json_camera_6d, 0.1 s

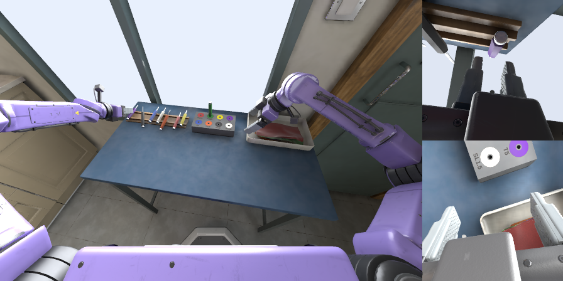R 163 -79 580, -44 35 83, 32 -80 51, 93. L -419 -153 703, 13 -23 96, -99 -13 10, 26. Base. Head 0 52. Camera 518, 0 -62 -79
{"right": {"position": [0.163, -0.079, 0.580], "rotation": [-0.841, -0.486, -0.237, 0.318, -0.800, 0.509], "gripper": 0.093}, "left": {"position": [-0.419, -0.153, 0.703], "rotation": [-0.099, 0.964, 0.245, -0.987, -0.127, 0.101], "gripper": 0.026}, "base": [0.000, 0.000, 0.000], "head": [0.000, 0.908]}

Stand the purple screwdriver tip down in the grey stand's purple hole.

{"right": {"position": [0.163, -0.079, 0.580], "rotation": [-0.842, -0.486, -0.237, 0.318, -0.800, 0.509], "gripper": 0.093}, "left": {"position": [-0.419, -0.149, 0.710], "rotation": [-0.099, 0.964, 0.245, -0.987, -0.127, 0.101], "gripper": 0.023}, "base": [0.000, 0.000, 0.000], "head": [-0.003, 0.910]}
